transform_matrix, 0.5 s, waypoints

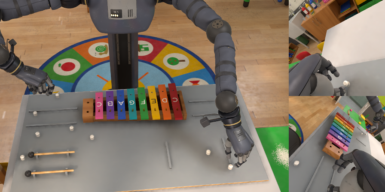R 469 -326 145, 0 1 -100, 5 100 1, 35, tips 15 22 124, 24 72 125, 6 72 125, -10 41 66, -22 39 60. L 772 363 57, 0 0 -100, -90 -45 0, 14, tips 15 -27 125, 15 -67 125, 6 -44 74, -10 -40 66, -22 -39 60. Camera 1476 -10 1104, -70 6 -71, 7 100 1
right matrix: -0.999 0.049 -0.002 0.469 0.049 0.999 0.006 -0.326 0.003 0.006 -1.000 0.145; gripper: 0.035; thumb: 0.015 0.022 0.124; index: 0.024 0.072 0.125; middle: 0.006 0.072 0.125; ring: -0.010 0.041 0.066; little: -0.022 0.039 0.060
left matrix: 0.446 -0.895 -0.002 0.772 -0.895 -0.446 0.001 0.363 -0.001 0.002 -1.000 0.057; gripper: 0.014; thumb: 0.015 -0.027 0.125; index: 0.015 -0.067 0.125; middle: 0.006 -0.044 0.074; ring: -0.010 -0.040 0.066; little: -0.022 -0.039 0.060

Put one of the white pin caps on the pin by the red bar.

right matrix: -0.998 0.063 0.003 0.465 0.063 0.998 -0.001 -0.375 -0.003 -0.001 -1.000 0.140; thumb: 0.015 0.021 0.124; index: 0.024 0.071 0.125; middle: 0.006 0.071 0.126; little: -0.021 0.039 0.060
left matrix: 0.445 -0.895 -0.001 0.773 -0.895 -0.445 0.001 0.362 -0.001 0.001 -1.000 0.047; thumb: 0.014 -0.026 0.124; middle: 0.006 -0.043 0.073; little: -0.021 -0.038 0.059
